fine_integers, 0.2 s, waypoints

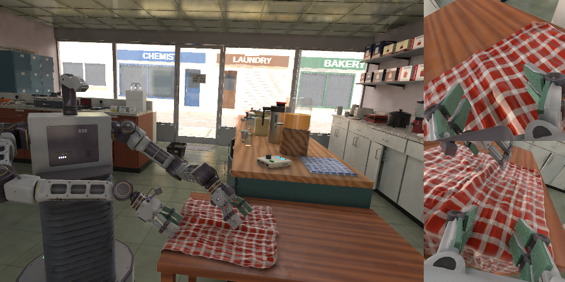R 658 263 780, 52 67 -53, 79 -61 0, 66. L 771 500 801, 70 37 -61, 47 -88 -1, 100. Camera 1437 -129 1295, -80 56 -21, 56 83 5
65834,26269,78041,-21839,-10675,-12059,6589,77103,49970,80066,-25592,-6306,-12613,10015

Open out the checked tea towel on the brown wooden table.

65777,26180,77371,-21935,-10726,-11953,6569,76994,49991,77640,-25429,-6107,-12891,10015
